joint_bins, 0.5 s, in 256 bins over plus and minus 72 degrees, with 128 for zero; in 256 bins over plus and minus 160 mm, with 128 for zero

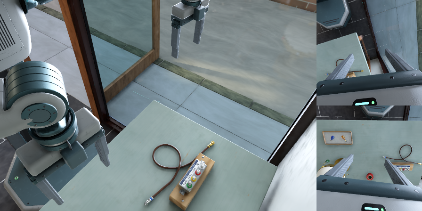R joints 97 20 -85 83 -84 97 -113, 660 -65 1082, -2 1 -100, 6 100 1, 108. L joints 123 -12 118 104 60 64 99, 530 485 1076, -2 2 -100, 6 100 2, 108. Torso joints 730. Camera 931 -133 1567, -44 51 -74, 75 66 1

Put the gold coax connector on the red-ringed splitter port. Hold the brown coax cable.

121 124 128 119 129 119 156 181 117 119 133 118 124 121 117 181 128
